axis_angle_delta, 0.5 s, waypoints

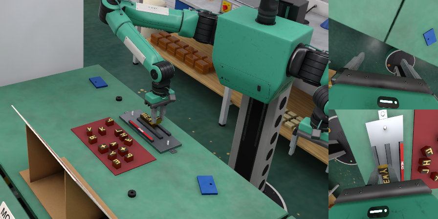R 421 -197 65, 0 1 -100, 97 -23 0, 27. L 468 424 233, 0 0 -100, 0 -100 0, 110. Base. Camera 1671 721 1055, -70 -50 -52, -62 78 9

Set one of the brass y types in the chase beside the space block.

right position: 0.0 -0.5 -3.0; rotation: -0.08 0.11 -0.99 0.5; gripper: 0.0
left position: 0.0 0.0 0.0
base: 0.0 0.0 0.0
